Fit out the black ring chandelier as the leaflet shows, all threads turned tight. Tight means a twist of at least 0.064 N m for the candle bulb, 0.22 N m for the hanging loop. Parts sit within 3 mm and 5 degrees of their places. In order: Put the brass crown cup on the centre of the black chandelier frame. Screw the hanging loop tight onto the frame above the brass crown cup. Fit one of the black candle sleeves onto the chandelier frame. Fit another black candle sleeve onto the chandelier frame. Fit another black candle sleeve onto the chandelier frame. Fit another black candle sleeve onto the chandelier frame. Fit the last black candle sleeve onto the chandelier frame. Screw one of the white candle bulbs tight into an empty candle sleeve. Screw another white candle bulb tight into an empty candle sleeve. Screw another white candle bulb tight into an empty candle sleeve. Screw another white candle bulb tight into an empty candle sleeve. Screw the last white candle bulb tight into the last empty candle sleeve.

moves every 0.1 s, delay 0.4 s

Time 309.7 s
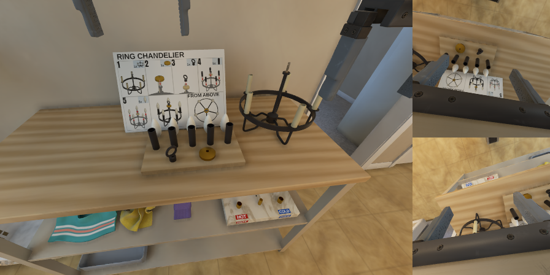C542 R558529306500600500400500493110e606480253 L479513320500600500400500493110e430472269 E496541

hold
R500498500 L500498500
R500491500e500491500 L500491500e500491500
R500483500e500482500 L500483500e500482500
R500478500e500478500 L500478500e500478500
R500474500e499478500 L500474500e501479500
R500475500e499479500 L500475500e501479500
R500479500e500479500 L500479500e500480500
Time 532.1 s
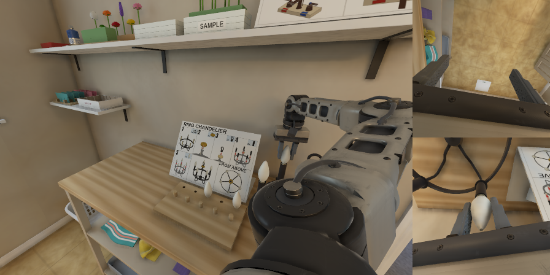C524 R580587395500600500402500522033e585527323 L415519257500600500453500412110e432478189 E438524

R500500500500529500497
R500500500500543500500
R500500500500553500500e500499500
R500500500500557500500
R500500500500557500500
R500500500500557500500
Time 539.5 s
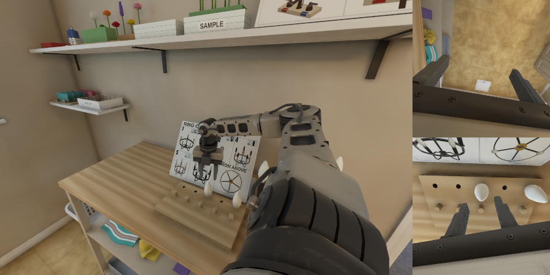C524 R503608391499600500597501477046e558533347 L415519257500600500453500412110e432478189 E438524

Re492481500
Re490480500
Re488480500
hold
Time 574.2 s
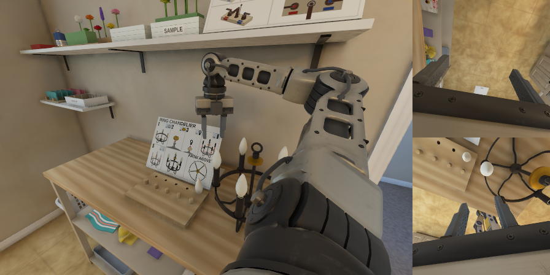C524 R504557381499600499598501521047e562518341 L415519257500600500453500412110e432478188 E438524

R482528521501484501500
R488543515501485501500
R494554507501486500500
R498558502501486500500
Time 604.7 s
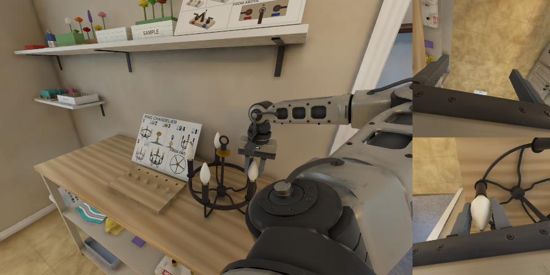C524 R541588369499600500404499529034e587517315 L415519257500600500453500412110e432478189 E438524

hold
R500500500500513500500
R500500500500528500500
R500500500500540500500
R500500500500549500500e498495500
R500500500500554500500
R500500500499555500500
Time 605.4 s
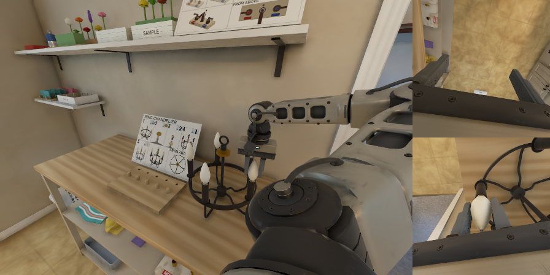C524 R541588369499600500409499542034e587516315 L415519257500600500453500412110e432478189 E438524

R500500500499554500500
R500500500500554500500
R500500500500555500500
R500500500499555500500e495491501
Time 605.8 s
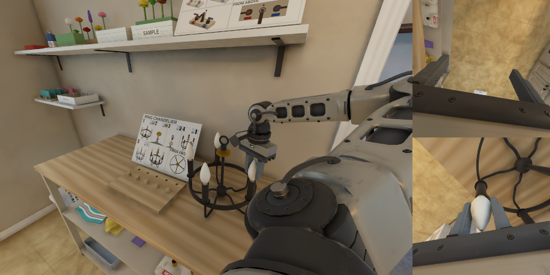C524 R541588369500600501463499593034e585513315 L415519257500600500453500412110e432478189 E438524

R500500500499555500500
R500500500500554501500
R500500500500554501500
R500500500499555500500e492489501
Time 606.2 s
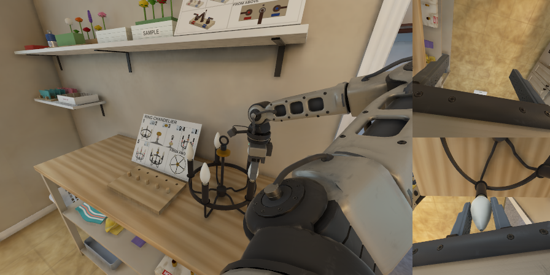C524 R541588369500600500544500590034e583508316 L415519257500600500453500412110e432478189 E438524

R500500499499555500500
R500500500500554501500
R500500500500554501500
R500500500500555500500
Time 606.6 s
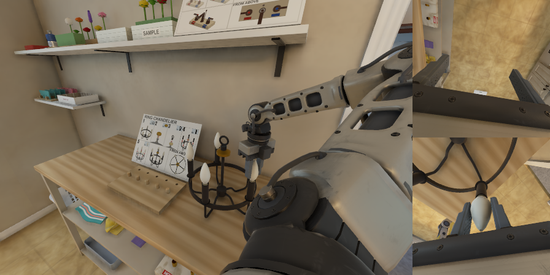C524 R541588369500600501596500527034e579502316 L415519257500600500453500412110e432478188 E438524

R500500500500555500500e487487502
R500500500500554500500
R500500500500554501500
R500500500500552501500
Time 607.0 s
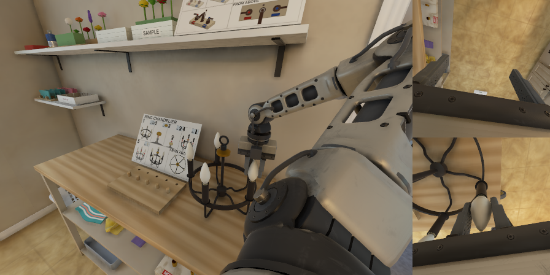C524 R541588369500600500585500447034e573495316 L415519257500600500453500412110e432478189 E438524

R500500500499541500500
R500500500499529500500
R500500500500522500500
R500500500500519500500
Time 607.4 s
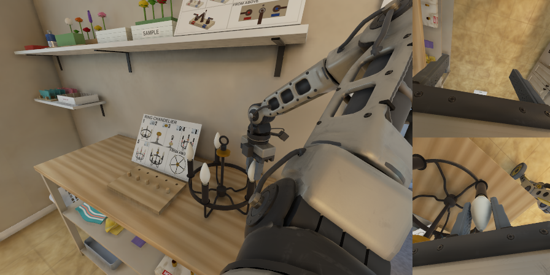C524 R541588369499600501519501402034e567489317 L415519257500600500453500412110e432478189 E438524

R500500500500512500500
R500500500500505500500
hold
hold
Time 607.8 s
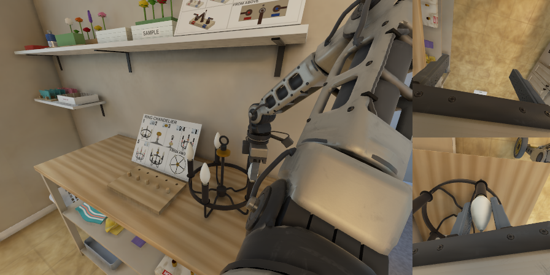C524 R541588369500600500476500403034e562487318 L415519257500600500453500412110e432478189 E438524

R500500500500501500513
hold
hold
hold
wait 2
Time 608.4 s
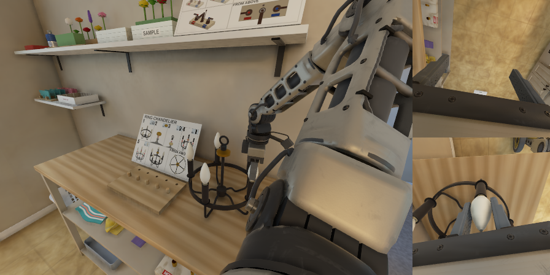C524 R541588369500600500469500405033e561486318 L415519257500600500453500412110e432478188 E438524

hold
hold
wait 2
R500489500
R500476500e506495486
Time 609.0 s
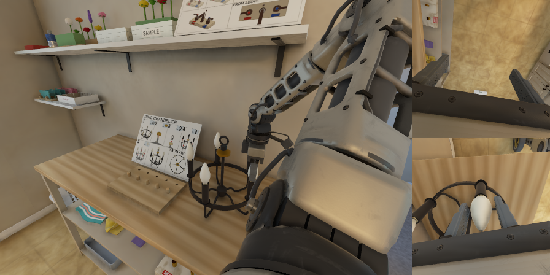C524 R541588369500600500469500405047e561486318 L415519257500600500453500412110e432478188 E438524

R500463500e516499480
R501456500e523504478
R501456499e521506481
R502462496e520508484
R506469488e528517483
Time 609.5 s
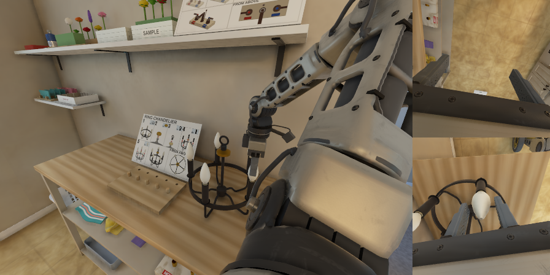C524 R541578369500600500469500405047e565485312 L415519257500600500453500412110e432478189 E438524

R511476481e534526482
R511483482e529527485
R508488486e520522490
R503494492e510512495
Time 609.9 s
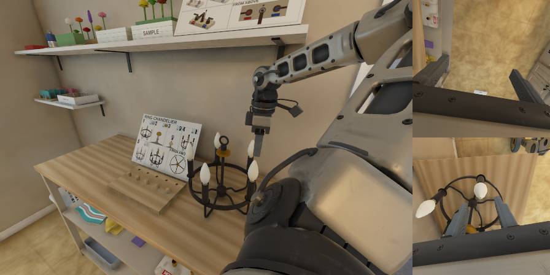C524 R543561366500600500469500405047e576490304 L415519257500600500453500412110e432478188 E438524

R501498498e503503499
R500500500
hold
hold
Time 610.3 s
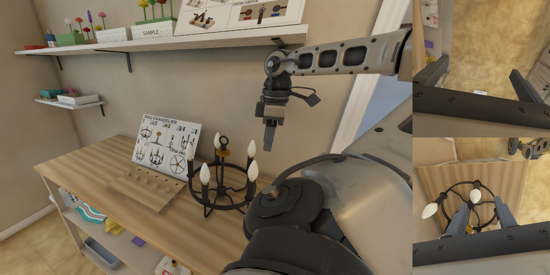C524 R546555360499600501469500405047e585499299 L415519257500600500453500412110e432478189 E438524

hold
hold
hold
hold
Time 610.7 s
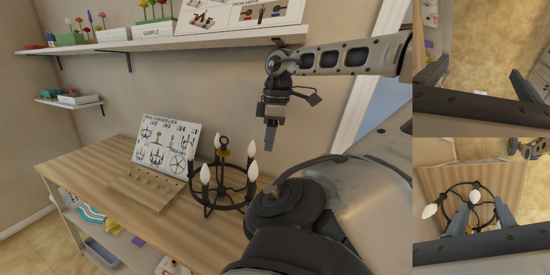C524 R546555360500600500469500405047e585499299 L415519257500600500453500412110e432478188 E438524

hold
hold
hold
hold
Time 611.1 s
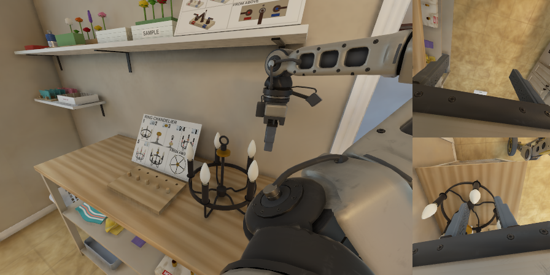C524 R546555360500600500469500405047e585499299 L415519257500600500453500412110e432478188 E438524

done
